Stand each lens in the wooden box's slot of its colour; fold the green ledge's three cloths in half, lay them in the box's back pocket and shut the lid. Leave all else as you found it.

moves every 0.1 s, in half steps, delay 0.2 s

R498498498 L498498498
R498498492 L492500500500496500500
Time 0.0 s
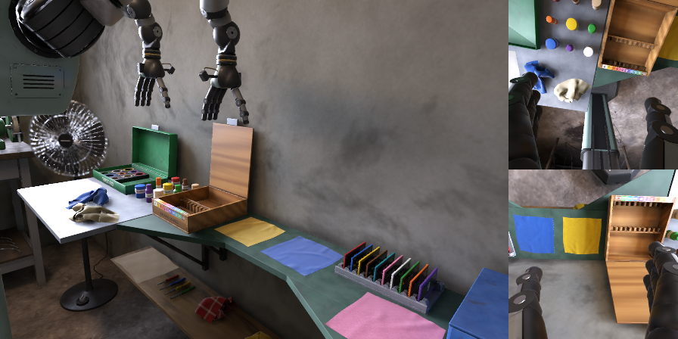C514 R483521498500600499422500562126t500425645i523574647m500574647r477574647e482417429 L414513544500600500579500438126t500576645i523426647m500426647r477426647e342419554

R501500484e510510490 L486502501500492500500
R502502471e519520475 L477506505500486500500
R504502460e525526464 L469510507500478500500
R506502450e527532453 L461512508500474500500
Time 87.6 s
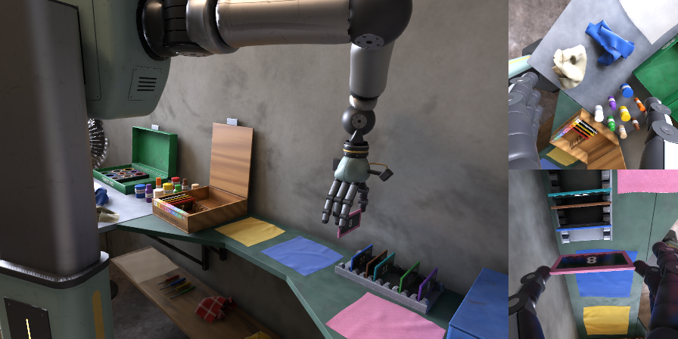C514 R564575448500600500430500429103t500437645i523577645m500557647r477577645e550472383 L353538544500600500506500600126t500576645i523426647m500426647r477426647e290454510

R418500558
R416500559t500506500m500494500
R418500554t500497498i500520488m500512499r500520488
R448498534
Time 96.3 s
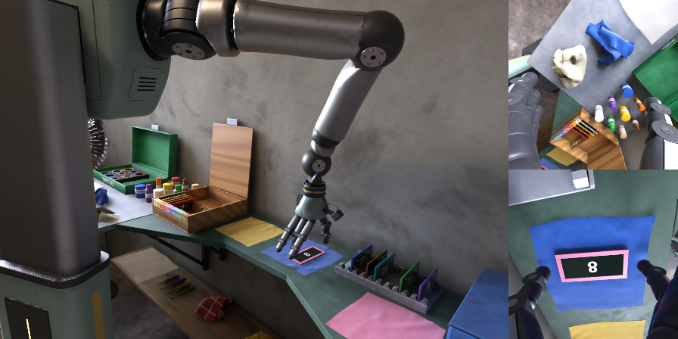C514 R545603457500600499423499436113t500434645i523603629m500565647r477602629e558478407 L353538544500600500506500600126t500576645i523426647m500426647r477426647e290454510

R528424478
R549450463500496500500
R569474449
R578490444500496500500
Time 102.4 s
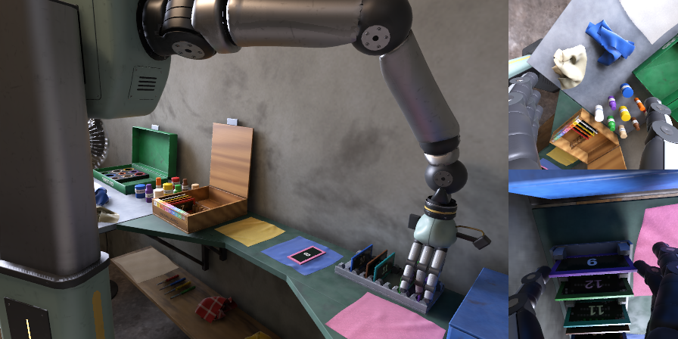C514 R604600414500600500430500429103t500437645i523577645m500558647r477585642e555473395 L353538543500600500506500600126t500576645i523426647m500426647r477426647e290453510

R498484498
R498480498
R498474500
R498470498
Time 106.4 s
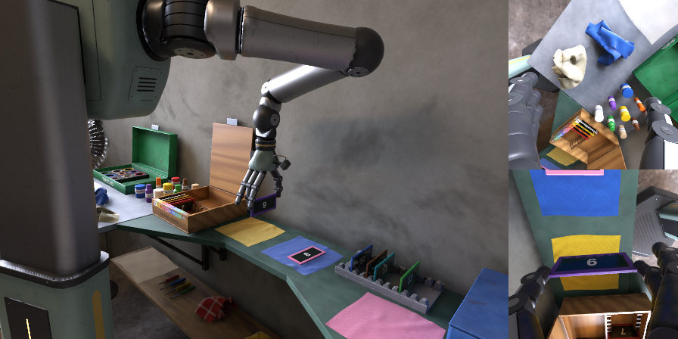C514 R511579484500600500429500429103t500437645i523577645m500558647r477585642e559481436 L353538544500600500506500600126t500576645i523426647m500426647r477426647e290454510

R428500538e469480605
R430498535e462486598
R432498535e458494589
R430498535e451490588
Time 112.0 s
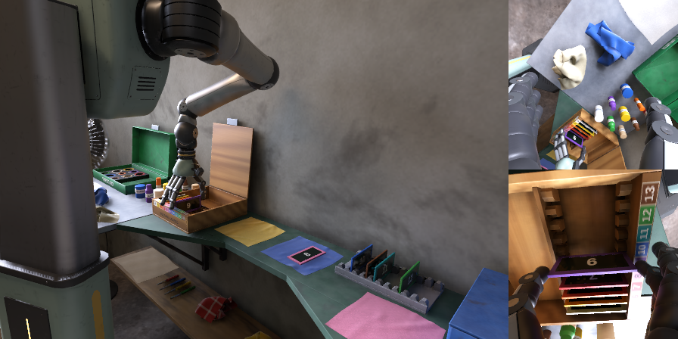C514 R448595520500600501430500429107t500435645i523577645m500560646r477585642e510488502 L352538544500600500506500600126t500576645i523426647m500426647r477426647e290454510

Ri500514493m500509500r500513491
Rt500497500i500517490m500505500r500514490
Ri500513491r500508494
Rt500501500i500511492r500505495
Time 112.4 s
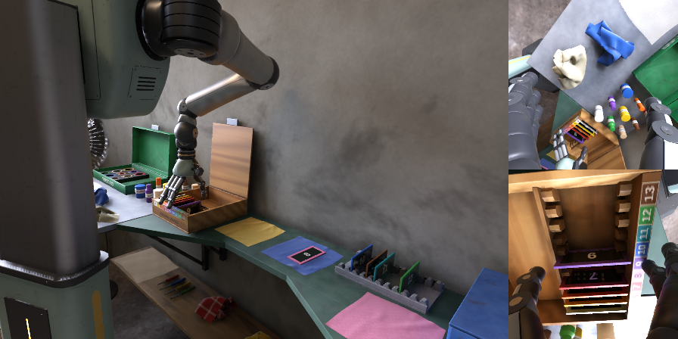C514 R448595520500600501430500429124t500428645i523588640m500569646r477594636e510488502 L352538544500600500506500600126t500576645i523426647m500426647r477426647e290454510

Ri500508494r500504496
R502492498
R502476498
R503460495
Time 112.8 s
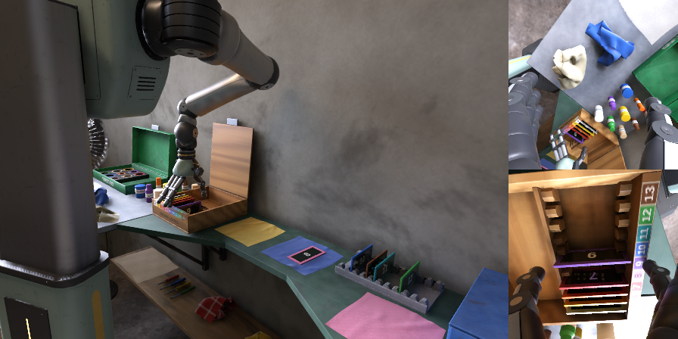C514 R448595520500600501430500429123t500428645i523602630m500569646r477598633e510488502 L352538544500600500506500600126t500576645i523426647m500426647r477426647e290454510

R509442492
R529442482498500500500
R558462467e554466474
R580480454
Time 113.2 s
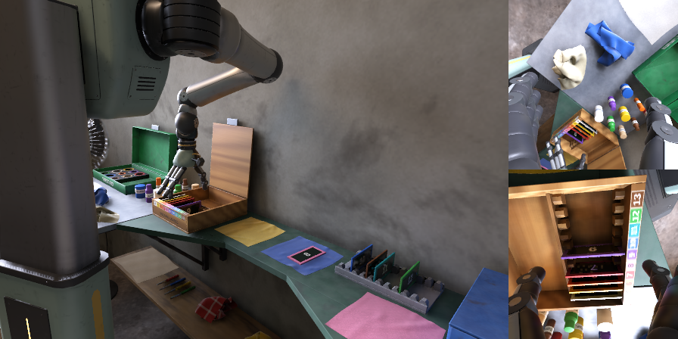C514 R449585520500600501430500429123t500429645i523602629m500569646r477598633e512483502 L352538544500600500506500600126t500576645i523426647m500426647r477426647e290454510

R589490448500500500500
R591496448
R589496448500500498500
R587494449
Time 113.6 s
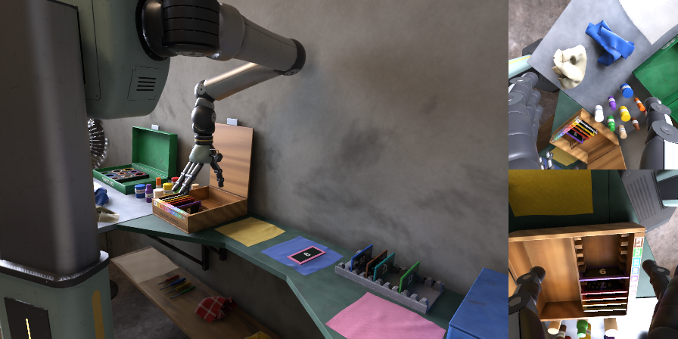C514 R466581510499600500430500429123t500429645i523602629m500569646r477598633e527477493 L352538544500600500506500600126t500576645i523426647m500426647r477426647e290454510

R589494448e568486418
R590496450e561482413
R591496448
R589496448
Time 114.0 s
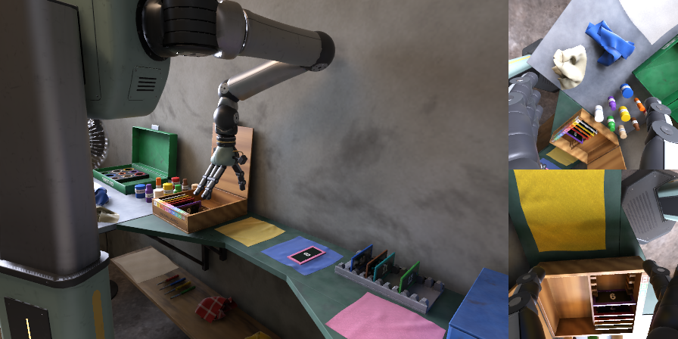C514 R486580499500600500430500429123t500429645i523602629m500569646r477598633e543475476 L352538544500600500506500600126t500576645i523426647m500426647r477426647e290454509

R589496448
R589496446
R589496446500500498500
R587496449
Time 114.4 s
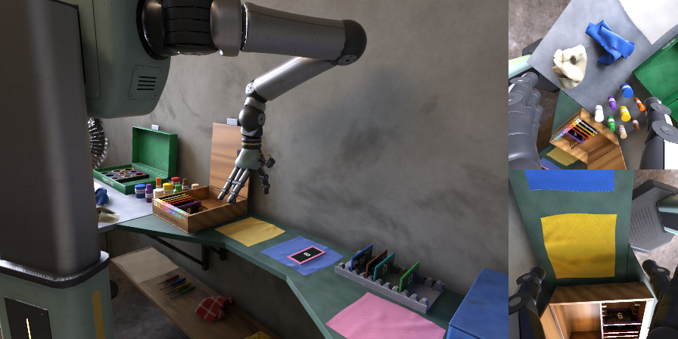C514 R505579488499600500430499429123t500429645i523602629m500569646r477598633e556473452 L353538544500600500506500600126t500576645i523426647m500426647r477426647e290454510

R587498447
R586500445
R586500445
R586500445
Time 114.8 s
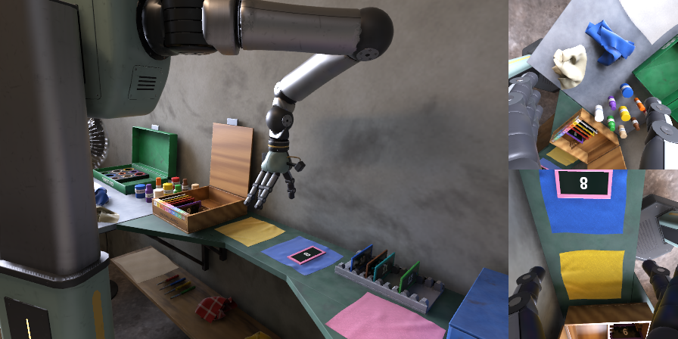C514 R524579476499600500430500429123t500429645i523602629m500569646r477598633e560472426 L353538544500600500506500600126t500576645i523426647m500426647r477426647e290454510

R585500447
R584500445e477508423
R584502443e477512429
R582502444e477512441
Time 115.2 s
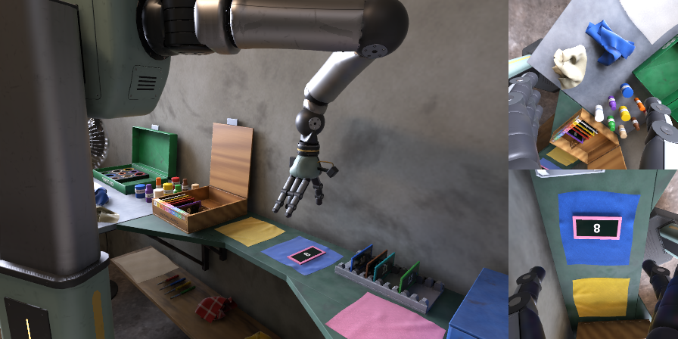C514 R543579465499600500430500429123t500429645i523602629m500569646r477598633e558473403 L353538543500600500506500600126t500576645i523426647m500426647r477426647e290453510

R584502441e479506451
R584508441e481506461
R580516444
R566526453500500498500
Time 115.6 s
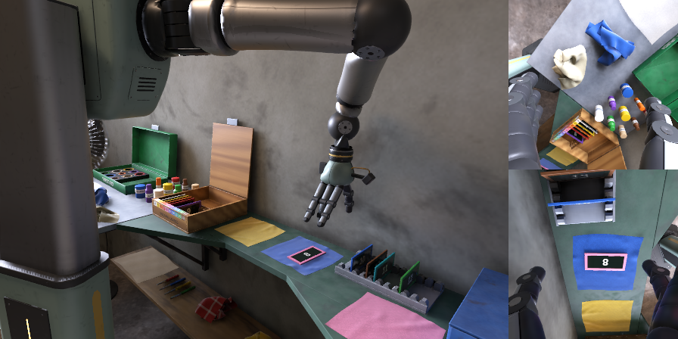C514 R562580452499600500430499429123t500429645i523602629m500569646r477598633e552475389 L353538543500600500506500600126t500576645i523426647m500426647r477426647e290454510

R543542464
R526544478
R514534487
R507522492
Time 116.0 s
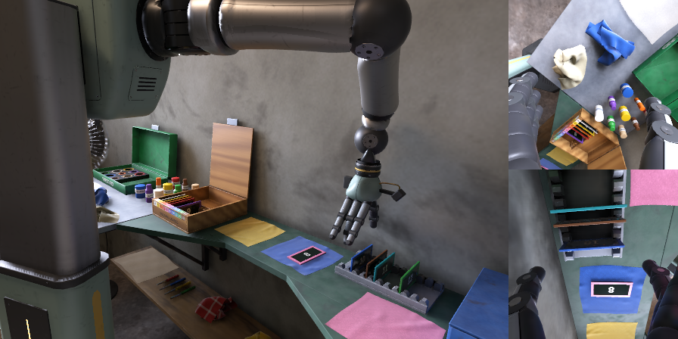C514 R574588443499600500430499429123t500429645i523602629m500569646r477598633e551475386 L353538543500600500506500600126t500576645i523426647m500426647r477426647e290454510

hold
hold
hold
R498498500
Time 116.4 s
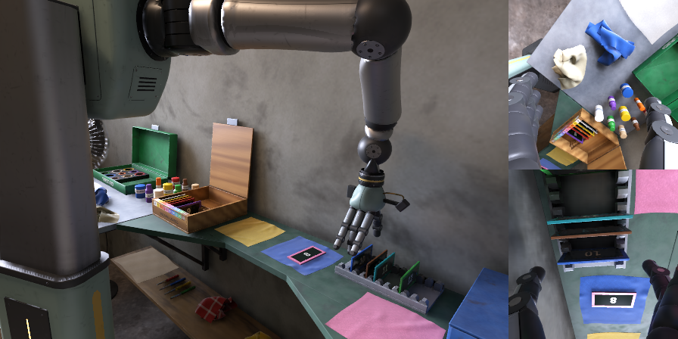C514 R576592442500600500430500429123t500429645i523602629m500569646r477598633e552475388 L353538543500600500506500600126t500576645i523426647m500426647r477426647e290454510

hold
R496500501
R494498501
hold
R498498498
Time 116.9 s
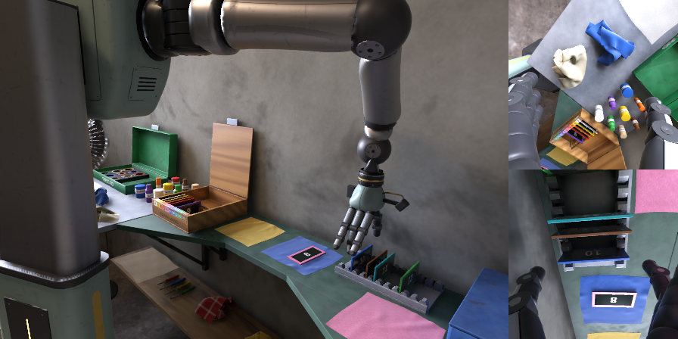C514 R576592442500600500430500429123t500429645i523602629m500569646r477598633e552475388 L353538544500600500506500600126t500576645i523426647m500426647r477426647e290454510

hold
hold
R500502498
R500508498
R498516498500502500500
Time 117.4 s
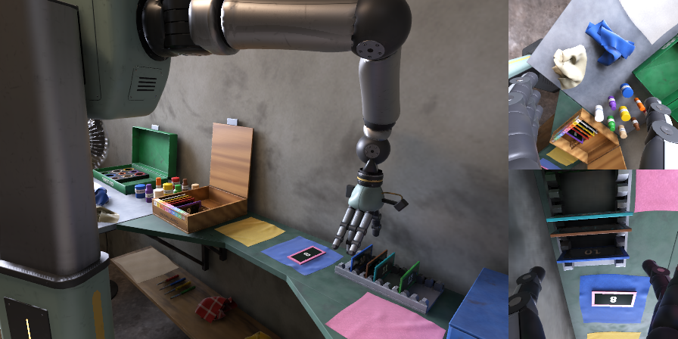C514 R576592443500600500430500429123t500429645i523602629m500569646r477598633e552475388 L353538543500600500506500600126t500576645i523426647m500426647r477426647e290454510

R497522497
R499522496e510494520
R500524498e511494524
R498518498e509498521
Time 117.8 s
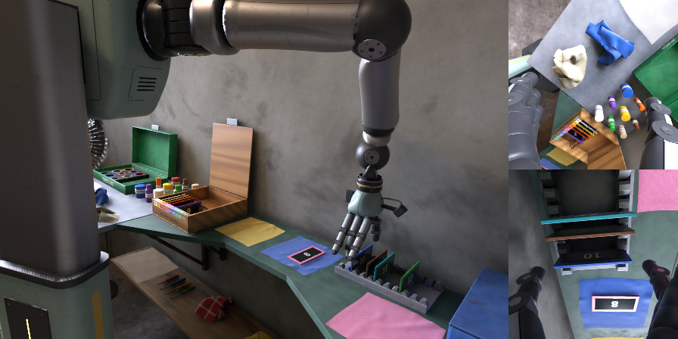C514 R576596442500600500429500429123t500429645i523602629m500569646r477598633e553475391 L353538543500600500506500600126t500576645i523426647m500426647r477426647e290454510

R498512500
hold
hold
hold
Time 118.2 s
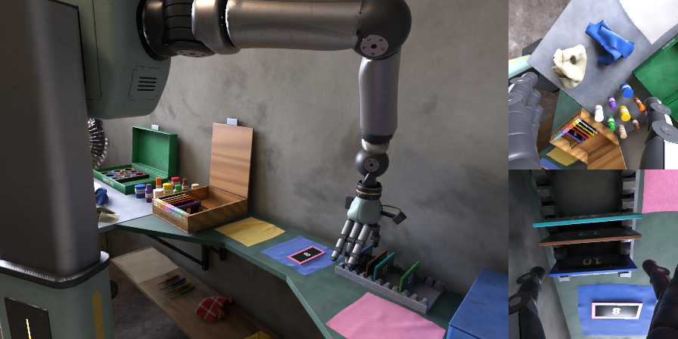C514 R576600442500600500429500429123t500429645i523602629m500569646r477598633e555474395 L353538544500600500506500600126t500576645i523426647m500426647r477426647e290454510

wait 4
R499498496t500503500m500497500
Rt500506500m500493500
R498498498t500509500m500490500
Rt500511500m500489500
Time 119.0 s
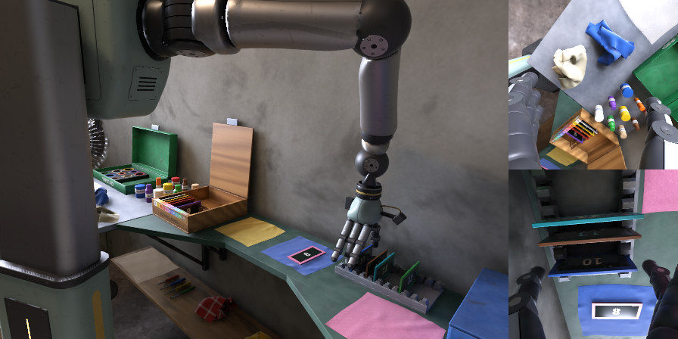C514 R576600442500600500429500429122t500429645i523602629m500569646r477598633e555474395 L353538543500600500506500600126t500576645i523426647m500426647r477426647e290454510

Rm500495500
Rt500503500
Rt500498501i500499501m500492502r500503497
Rt500502502i500496503m500485502r500500499
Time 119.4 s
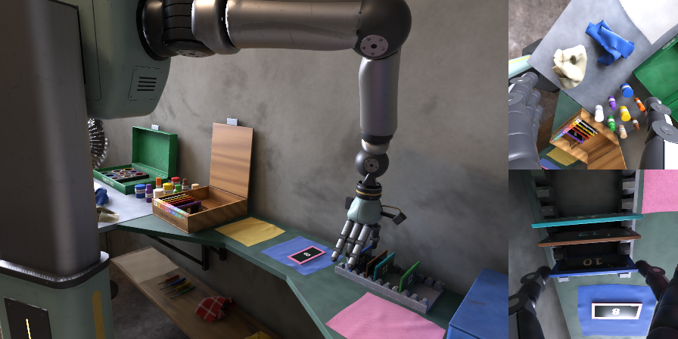C514 R576600442500600500429500429105t500438645i523602629m500560646r477598633e555474395 L353538543500600500506500600126t500576645i523426647m500426647r477426647e290454510

Rt500505502i500492506m500483502r500497503
Rt500508502m500488501r500495504
Rt500511501i500494505m500486500r500495503
Ri500493504r500495503
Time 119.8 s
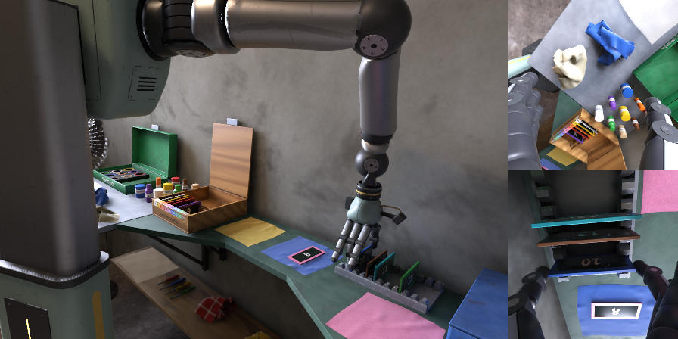C514 R576600442500600500429500429104t500435646i523598633m500557647r477596635e555474394 L353538543500600500506500600126t500576645i523426647m500426647r477426647e290454510

Ri500493504r500496502
Ri500493504m500485501r500494504
Ri500493504r500493504
hold
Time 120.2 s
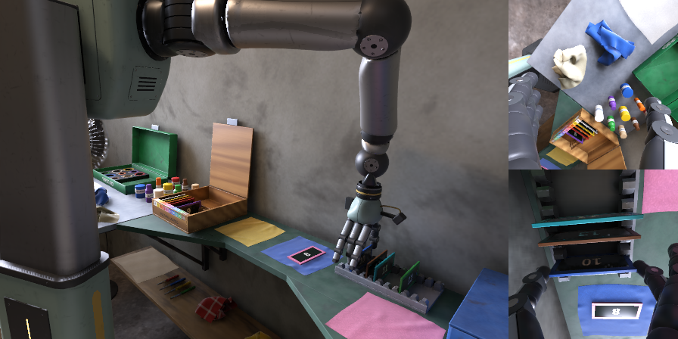C514 R576600442500600500429500429103t500437645i523590639m500557647r477590639e555474395 L353538544500600500506500600126t500576645i523426647m500426647r477426647e290454510

Ri500493504
Ri500494503r500496502
hold
hold
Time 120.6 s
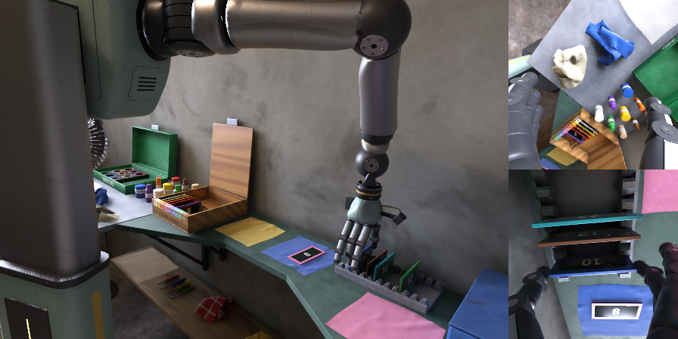C514 R576600442500600500429500429103t500437645i523583642m500557647r477583643e555474395 L353538543500600500506500600126t500576645i523426647m500426647r477426647e290454510

R500494498
R500488498
R498482498
R498478498
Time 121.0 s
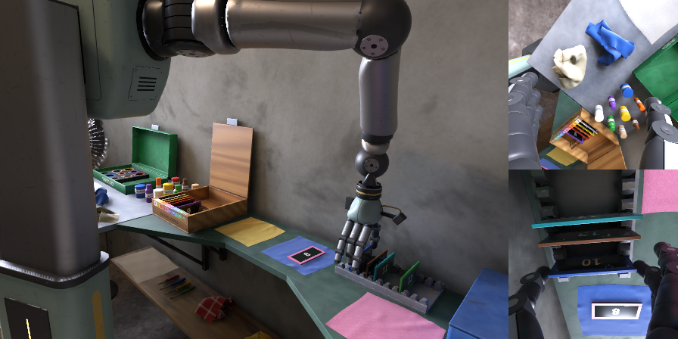C514 R576600442500600500429500429103t500437645i523579644m500557647r477580644e555474394 L353538543500600500506500600126t500576645i523426647m500426647r477426647e290454510

R498474498
R500470500
R500466498
R498464498
